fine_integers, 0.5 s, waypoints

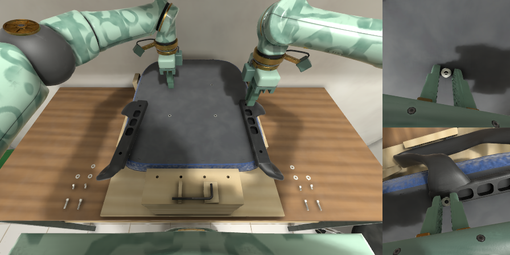R 484 -180 1043, 0 0 -100, -100 1 0, 14. L 604 75 1011, 0 0 -100, 100 2 0, 21. Base. Head 0 54. Camera 130 0 1387, 58 0 -81, 0 -100 0
48377,-18034,104306,22110,-22276,-5,1390,60443,7457,101104,-21935,-22480,19,2081,0,0,0,12,9482

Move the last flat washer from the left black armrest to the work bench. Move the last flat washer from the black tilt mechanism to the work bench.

48380,-18158,105163,22109,-22274,-9,24,60338,7737,102256,-21882,-22518,34,0,-4,-5,-2,10,9482
